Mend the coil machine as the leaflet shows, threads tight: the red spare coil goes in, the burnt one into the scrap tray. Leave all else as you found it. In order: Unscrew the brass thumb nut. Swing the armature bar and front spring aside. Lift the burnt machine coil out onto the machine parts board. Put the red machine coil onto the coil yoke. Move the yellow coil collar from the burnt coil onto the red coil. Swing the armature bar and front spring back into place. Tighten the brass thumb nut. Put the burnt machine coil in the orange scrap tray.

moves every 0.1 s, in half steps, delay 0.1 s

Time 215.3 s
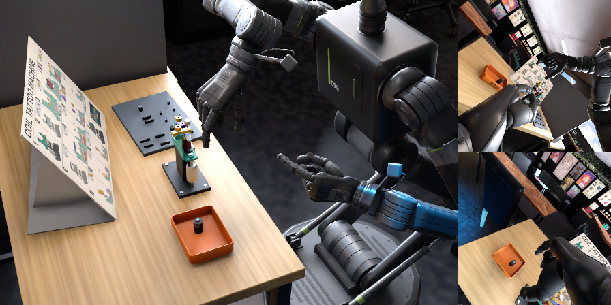C539 R501682491497600497427496432049t515503624i515591625m506543574r490540566l478539559e500651585 L544704499458486590590502543000t533422595i529390621m506460564r490462559l478462554e653747488

R534442537
R521464522
R509484511
hold
hold
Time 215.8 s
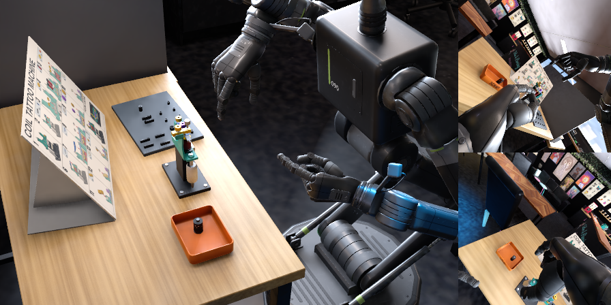C539 R507672497498600498427497432049t515503624i515591625m506543574r490540566l478539559e503643590 L544704499457486589590502543000t533422595i529390621m506460564r490462559l478462554e653748488

hold
hold
hold
hold
R497500503
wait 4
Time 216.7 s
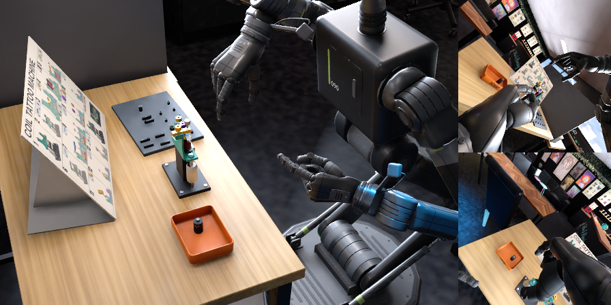C539 R506672497498600498427497431049t515503624i515591625m506543574r490540566l478539559e503643590 L544704499457486589590502543000t533422595i529390621m506460564r490462559l478462554e653748488

hold
hold
hold
hold
hold
